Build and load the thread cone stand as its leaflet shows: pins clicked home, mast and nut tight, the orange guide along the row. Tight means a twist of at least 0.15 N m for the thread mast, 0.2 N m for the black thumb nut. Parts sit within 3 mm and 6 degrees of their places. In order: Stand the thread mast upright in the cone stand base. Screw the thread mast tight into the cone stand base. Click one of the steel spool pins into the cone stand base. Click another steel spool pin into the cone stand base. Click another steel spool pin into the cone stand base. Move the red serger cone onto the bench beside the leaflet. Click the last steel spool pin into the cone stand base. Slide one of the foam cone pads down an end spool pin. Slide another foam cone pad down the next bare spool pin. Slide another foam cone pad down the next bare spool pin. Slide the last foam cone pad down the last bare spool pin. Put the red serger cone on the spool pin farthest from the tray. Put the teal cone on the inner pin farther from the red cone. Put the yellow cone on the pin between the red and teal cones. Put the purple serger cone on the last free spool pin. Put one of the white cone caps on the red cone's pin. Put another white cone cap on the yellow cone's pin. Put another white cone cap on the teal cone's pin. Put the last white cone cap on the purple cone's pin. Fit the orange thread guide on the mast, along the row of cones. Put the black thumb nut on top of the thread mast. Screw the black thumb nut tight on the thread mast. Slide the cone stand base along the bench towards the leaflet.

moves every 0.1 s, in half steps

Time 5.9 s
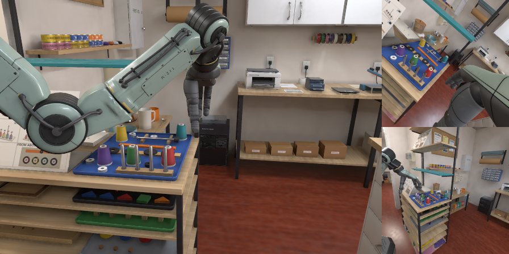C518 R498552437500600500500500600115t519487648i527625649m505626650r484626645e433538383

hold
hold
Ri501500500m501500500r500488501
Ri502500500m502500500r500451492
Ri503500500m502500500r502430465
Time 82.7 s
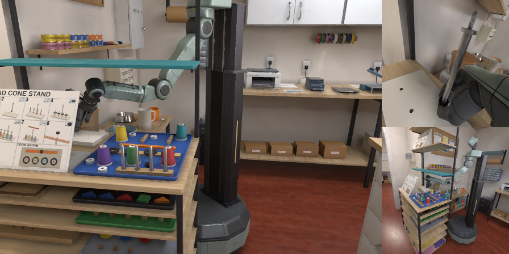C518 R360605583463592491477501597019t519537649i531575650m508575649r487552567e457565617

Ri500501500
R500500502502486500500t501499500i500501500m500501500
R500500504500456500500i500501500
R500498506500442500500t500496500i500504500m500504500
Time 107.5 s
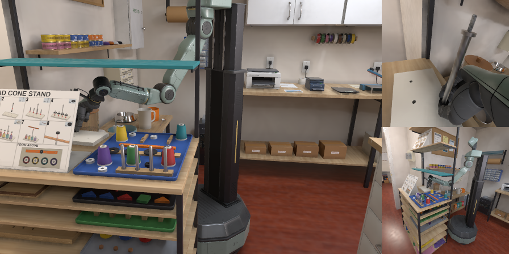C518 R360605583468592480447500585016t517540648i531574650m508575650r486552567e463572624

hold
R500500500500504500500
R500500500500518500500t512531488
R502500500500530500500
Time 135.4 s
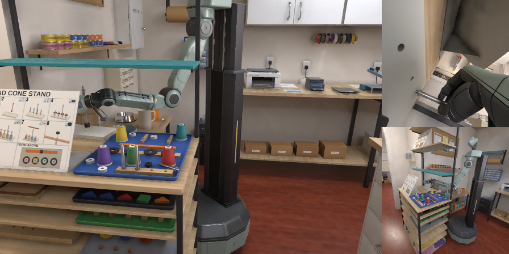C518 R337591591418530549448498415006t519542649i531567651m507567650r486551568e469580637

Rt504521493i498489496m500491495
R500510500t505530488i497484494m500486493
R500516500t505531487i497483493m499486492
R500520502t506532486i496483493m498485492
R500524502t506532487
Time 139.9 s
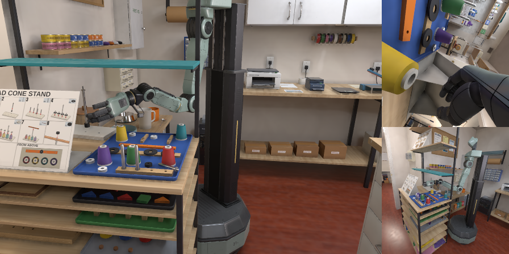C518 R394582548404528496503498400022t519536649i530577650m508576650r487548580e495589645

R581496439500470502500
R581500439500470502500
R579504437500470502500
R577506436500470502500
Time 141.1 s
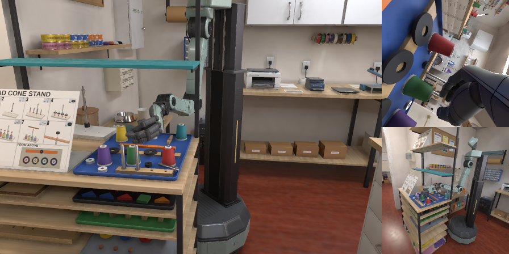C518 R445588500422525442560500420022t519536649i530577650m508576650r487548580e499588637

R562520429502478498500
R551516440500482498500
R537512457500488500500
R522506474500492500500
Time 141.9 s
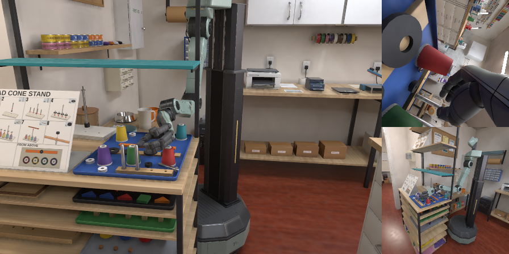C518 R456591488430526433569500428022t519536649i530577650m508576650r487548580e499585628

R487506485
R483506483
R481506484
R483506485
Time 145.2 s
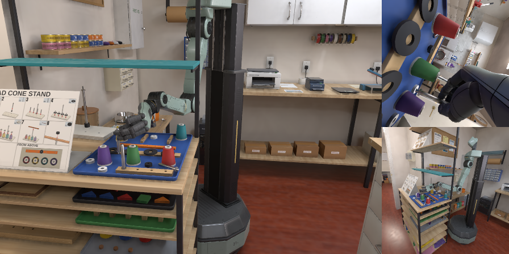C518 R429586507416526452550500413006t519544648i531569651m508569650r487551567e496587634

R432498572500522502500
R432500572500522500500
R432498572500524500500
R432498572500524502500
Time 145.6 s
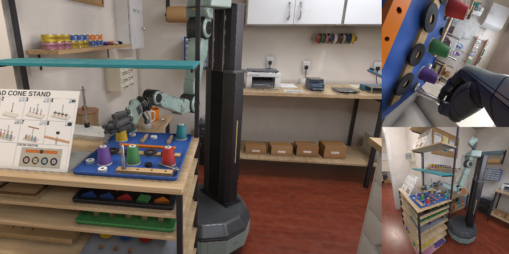C518 R413585524410526466535500406006t519544648i531569651m508569650r487551567e496589641

R432498572500524502500
R432498572500524500500
R432498572500522500500
R432496572500522502500
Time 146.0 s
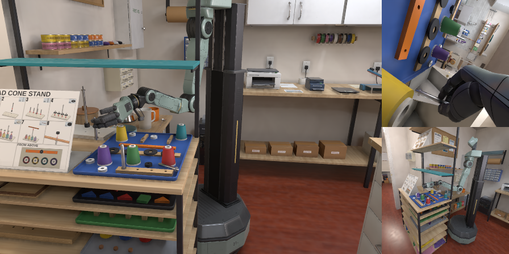C518 R398585540405526482519500402006t519544648i531569651m508569650r487551567e496589645

R432498572500524500500
R431500570500524500500
R431498570500522502500
R430498572500522500500
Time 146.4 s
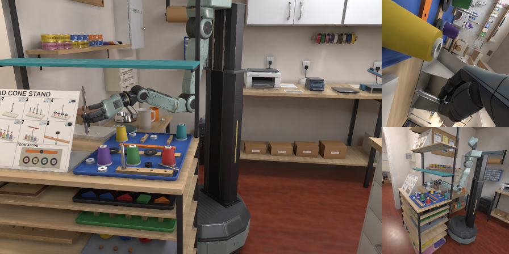C518 R382584557403526498502500400006t519544648i531569650m508569650r487551567e494589647

R430498572502524500500
R431498570502524500500
R431498570500522500500
R430498572500522502500
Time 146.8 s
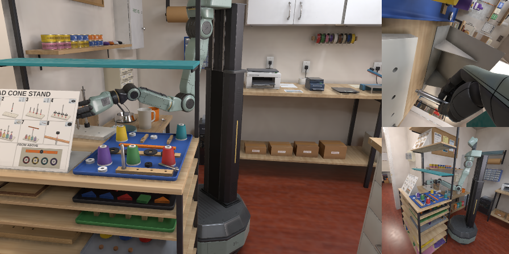C518 R366584574405526515485500401006t519544648i531569650m508569650r487551567e489589647

R433500568500522502500
R441504559500520500500
R457516542500514500500
R480528522
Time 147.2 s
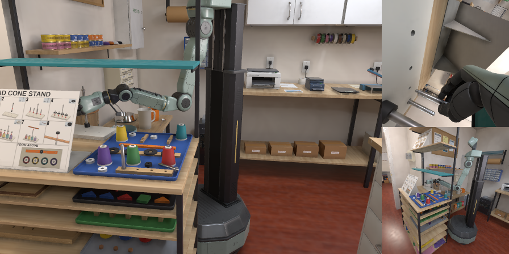C518 R355587586407526526473500404006t519544648i531569650m508569650r487551567e485588647

R495526506500502500500
hold
hold
hold
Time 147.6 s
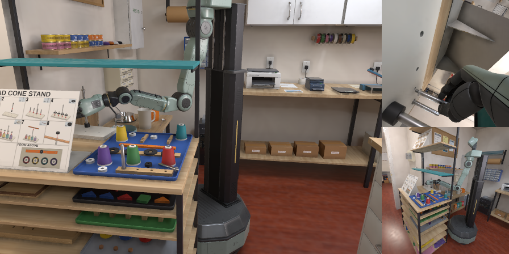C518 R355589587407526527472500404006t519544648i531569650m508569650r487551567e485588647

R500500500500500496500
R500500500497500492500
R498502500497500492500
R498506500498500494500
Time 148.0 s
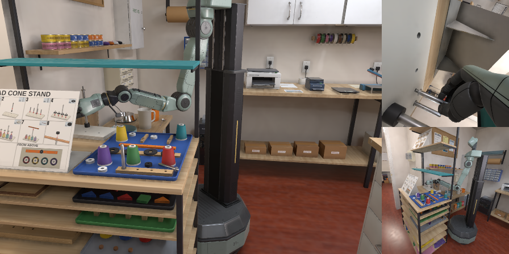C518 R355590587409531526472500404006t519544648i531569650m508569650r487551567e484587647

R500508502
R502508500
R502508500
hold
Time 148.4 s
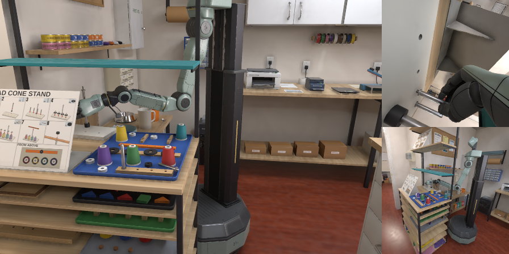C518 R355591587409531526472499404006t519544648i531569651m508569650r487551567e484587647

hold
R498510500t502519494i498488495m500491496
R500516500t504528489i497483493m499487493r500500501
R500520502t504530488i497483493m499486493
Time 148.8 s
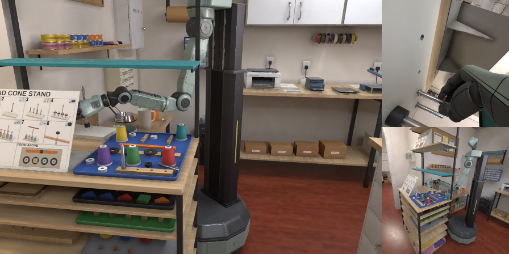C518 R355592586409531526472499404006t518544648i531568650m508569649r487551567e484587647

R500524502t505530487
R500526502i496483493
R500528502
hold
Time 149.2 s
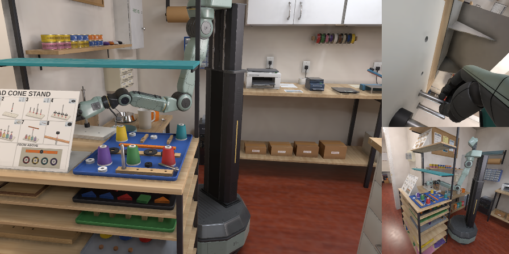C518 R355593586408530526472498404005t517544648i530568650m508569649r486551568e484588647

hold
R498510502
R498498502
R498498502t507530488r500500499
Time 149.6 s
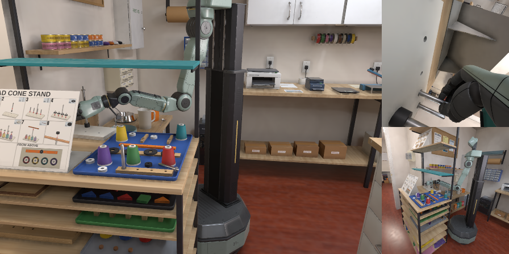C518 R355593586409531526472499404005t518544648i530568650m508568649r486551568e484588647

hold
hold
Rt504523492i498486495m500489495
R500500500t501508498i500495499m500496499
Rt499500500i499500500m499500500
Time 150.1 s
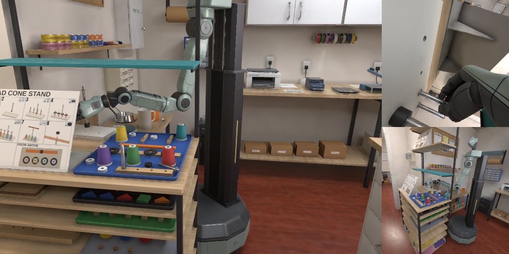C518 R355593587409532526472499404007t518543649i530569651m508569650r487551567e484588647

Rt500500499i499501500m499501500
R500500500t500500499
Rt500500499i500501499m500501499
Rt500498500i500503499m500503499
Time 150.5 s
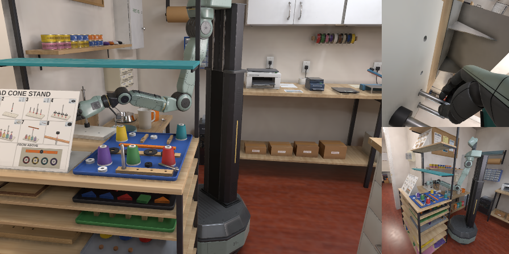C518 R355593587409532526472500404011t518541648i529571650m507571649r487551567e484588647

Rt501494500i501507499m500507500r500499504
Rt502490500i501510500m501510500r500499506
Rr500499506
Rm501504500r500499507
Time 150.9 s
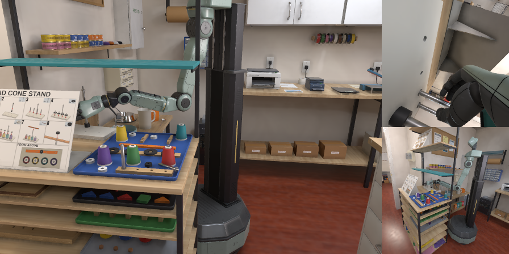C518 R355593587409532526472499404030t519532648i530581650m508581649r487550573e484588647

Ri500501500m500501501r500499506
Rt500500501r500499505
R502500500
hold
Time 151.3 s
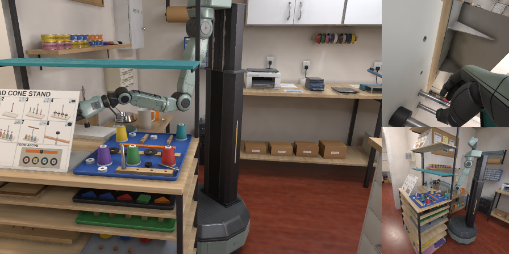C518 R355593587409532526472499404031t519531649i530581650m508581650r487549579e484588647

R506498498
R512496497
R526490494
R543484486t500503500i500499500m500498500
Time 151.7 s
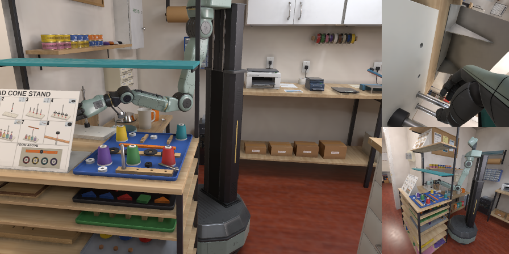C518 R359591585409532526472499404030t519532649i530581650m508581650r487549580e486588648

R554484474500496500500t500504500i500496500m500496500
R557484459500490502500t501509498i500497499m500496499r500500499
R560484443500482502500t500502500i501500500m500499500r500499500
R563482431500476502500t500501500i501500500m500499500
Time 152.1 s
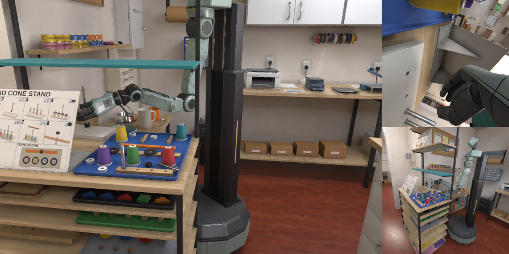C518 R371588576407531519480499402021t520538648i530578649m508577650r487548579e492589649

R564482425498474502500t500508498i500496500m500495499r500500499
R564486425498472502500t500499500i500498500m500499500r500501500
R564488425500470502500r500500501
R566488424500470502500r500500501
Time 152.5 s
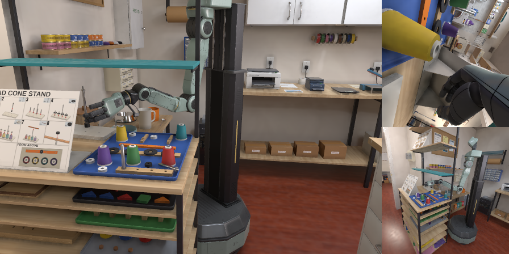C518 R387584557404529496503499400020t520537648i531576650m508576650r487548580e495590649

R566490424500468502500
R566492424500466502500
R566492424500466502500
R566494426500466500500
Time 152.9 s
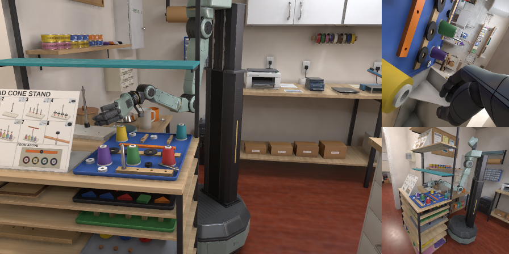C518 R402582539408527473528500404021t520536649i531577650m508576650r487548580e496590647

R564496425500466500500
R564496425498466500500
R566498424500466500500
R566502426500466502500
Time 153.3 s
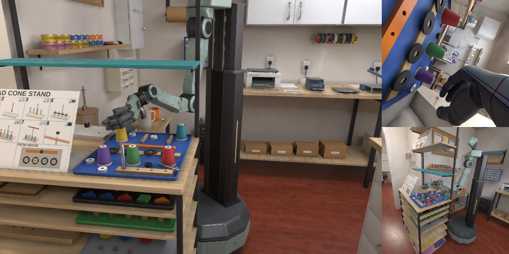C518 R416582524415527454548500412022t520536649i531577650m508576650r487548580e495589643

R566508428500466502500
R568514428500466500500
R569518430498468498500
R569524432498470500500
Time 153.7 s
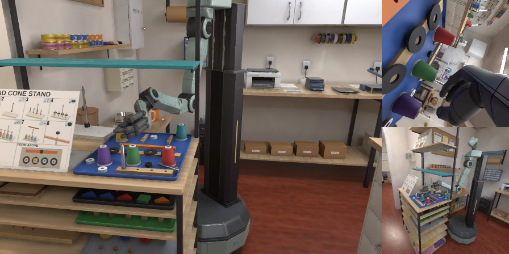C518 R434585505431526433570500428022t520536649i531577650m508576650r487548580e493587637

R565528435500470500500
R557528439500474498500
R530522449500482498500
R503516462500490500500
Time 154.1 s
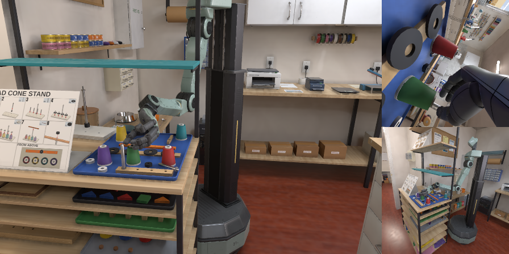C518 R444590493441526423580500439022t520536649i531577650m508576650r487548580e492585630

R494508480
hold
hold
hold
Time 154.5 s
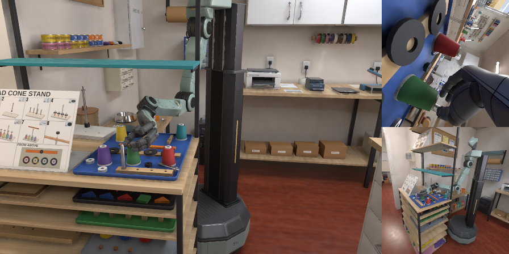C518 R443591491443526422581500441022t520536649i531577650m508576650r487548580e490583627

R493502491
R487506483
R484506479
R484506479
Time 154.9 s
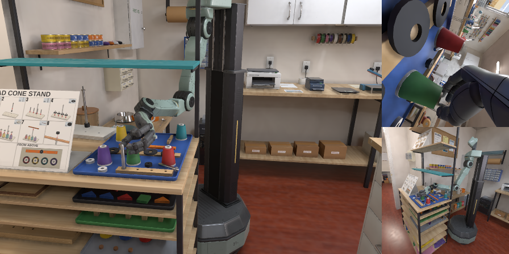C518 R441592488443526422581500441022t520536649i531577650m508576650r487548580e488582624

R485506483
R487504485
hold
hold
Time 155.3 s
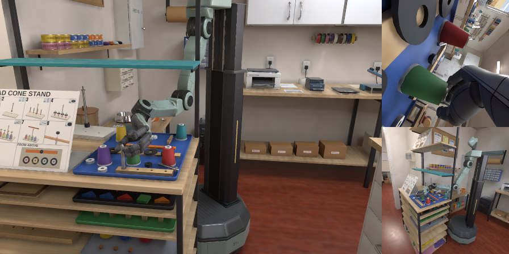C518 R438593485443526422581500441022t520536649i531577650m508576650r487548580e486580621

hold
Rt500502500i500499500m500498500
Rt500505500i500496500m500495500
Rt500505500m500495500
Rt500505500i500496500m500495500
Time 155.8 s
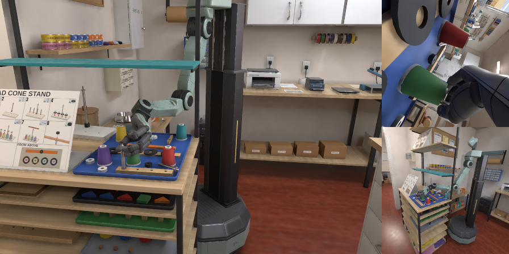C518 R438593485443526422581500441014t520540649i531574650m508572650r487548580e486580621

Rt500504500i500496500m500495500
Rt500504500i500496500m500495500
Rt500499500i500496500m500500499
Rt500502499i499500500m500498499
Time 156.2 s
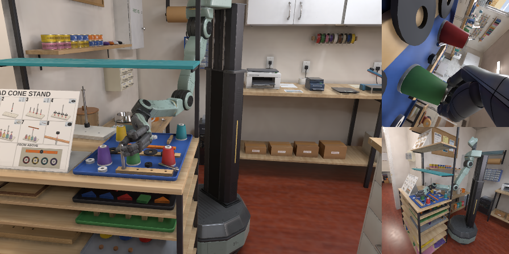C518 R438593485443526422581500441010t520541649i531570650m508569650r487548580e486580621

Rt500509497i499498499m500496498r500500499
Rt501516495i499495498m499493497r500500496
Rt501518494i499493497m499491496
Rr500500496
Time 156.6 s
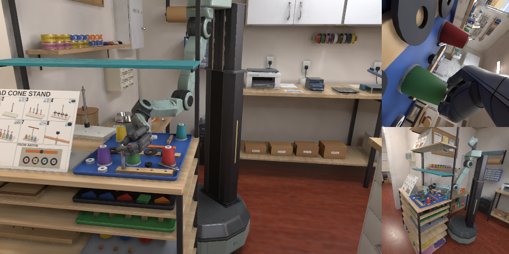C518 R438593485443526422581500441007t520544648i531570649m508568650r487548576e486580621

Rr500500497
Rr500500497
Rr500501497
R500496500
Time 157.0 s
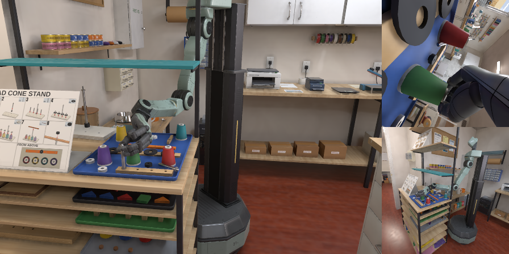C518 R438593485443526422581500441006t520544648i531570649m508568650r487549572e486580621

R500480500r500501497
R498466502
R488464519500502500500r500501497
R473468540500504500500
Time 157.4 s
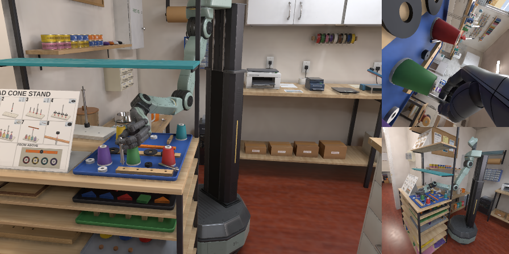C518 R436587488442526423580500440006t520544648i531570649m508568650r487550569e486580622

R459472562500504500500
R448478576500506500500i499493498r500501499
R445484583500506500500
R445488585500506500500
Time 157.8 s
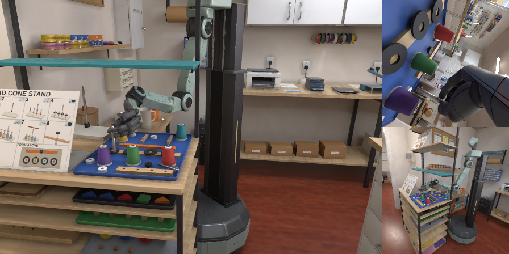C518 R425582505439526425578500437006t520544648i531570650m508568650r487551568e486584631

R443490585500508500500
R441494583502508500500
R443498583502508500500
R443498585502508500500
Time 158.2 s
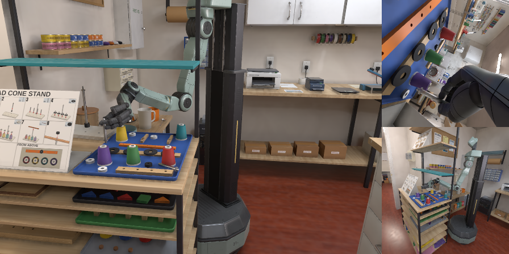C518 R412581524435527429574501433006t520544648i531570650m508568650r487551567e485586639

R443500585502508500500
R441502585500508500500
R443504585500508500500
R443506585502506500500
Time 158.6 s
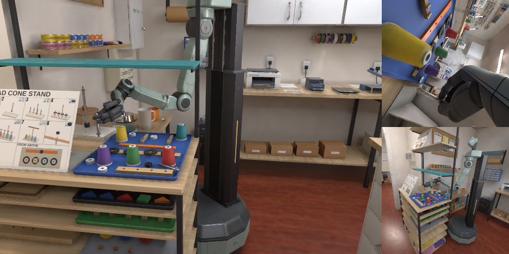C518 R400581543432528432571501429006t520544648i531570650m508568650r487551567e484587646

R443506585502506500500
R443506585502508500500
R443506585500508500500
R443506583500508502500
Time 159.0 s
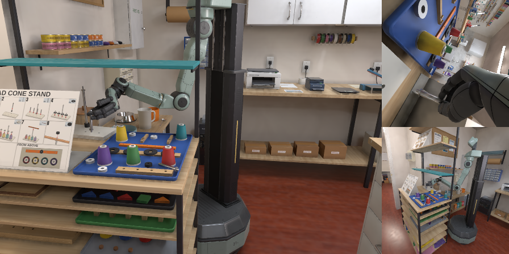C518 R389582560429528435568501427006t520544648i531570650m508568650r487551567e482588651

R441506583498508502500
R441506583498508500500
R448510574498508500500
R457516562498506500500
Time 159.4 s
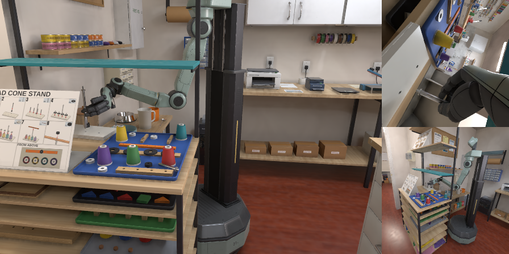C518 R376584578426526438564501423006t520544648i531570650m508568650r487551567e478587656

R473526538
R487530517500502500500
R496520504
R500506500
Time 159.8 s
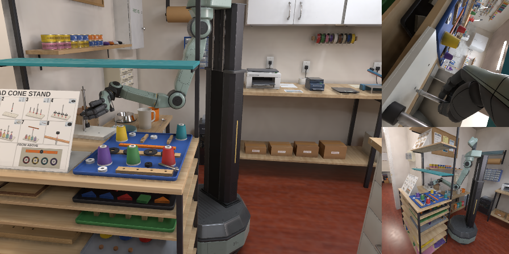C518 R372589583425526439563500422006t520544648i531570650m508568650r487551567e477587657

hold
Rt501515495i498492497m500492497
hold
R500498500504500498500
R500498500506500496500
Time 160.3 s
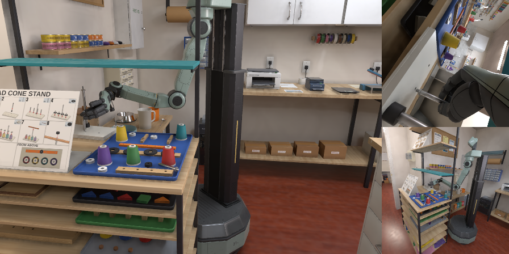C518 R372589583425527440563501422006t520544648i530570649m509568650r487551567e477587657

R500496498509500493500
R500496498511500491500
R500496498509500493500
R500498500506500496500
